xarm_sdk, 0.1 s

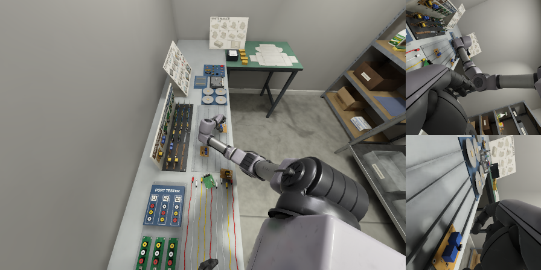R 390 -610 46, -51 -39 -77, 51 -86 10, 33, tips 15 14 111, 24 79 113, 5 44 74, -11 40 66, -27 38 59. L 65 53 235, -60 -77 22, -75 64 19, 96, tips 15 12 123, 26 -105 124, 5 -106 125, -16 -106 122, -40 -102 103. Base. Head -57 57. Camera 198 -59 805, 29 -46 -84, -84 -54 0
right.set_servo_cartesian([390.2, -610.3, 46.0, 172.7, 39.2, 25.9])
right.set_gripper_position(288)
right.move_thumb(15.3, 13.8, 111.2)
right.move_index(23.8, 79.1, 112.6)
right.move_middle(5.0, 43.6, 74.1)
right.move_ring(-11.3, 40.0, 65.6)
right.move_little(-27.1, 37.8, 59.0)
left.set_servo_cartesian([65.5, 53.1, 234.8, 40.7, -73.2, 9.9])
left.set_gripper_position(850)
left.move_thumb(15.1, 12.0, 123.1)
left.move_index(25.9, -105.4, 124.4)
left.move_middle(5.0, -106.2, 125.3)
left.move_ring(-16.1, -106.4, 121.7)
left.move_little(-39.7, -102.0, 103.2)
base.move(0.0, 0.0, 0.0)
head.move(-57.3, 57.2)

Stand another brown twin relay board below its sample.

right.set_servo_cartesian([391.6, -614.2, 40.9, 172.7, 39.1, 25.9])
right.set_gripper_position(304)
right.move_thumb(15.4, 12.5, 111.8)
right.move_index(23.9, 80.2, 113.1)
right.move_middle(5.0, 43.5, 73.7)
right.move_ring(-11.5, 40.2, 65.1)
right.move_little(-27.5, 38.2, 58.2)
left.move_thumb(15.0, 11.9, 123.1)
base.move(0.1, 0.0, 0.0)
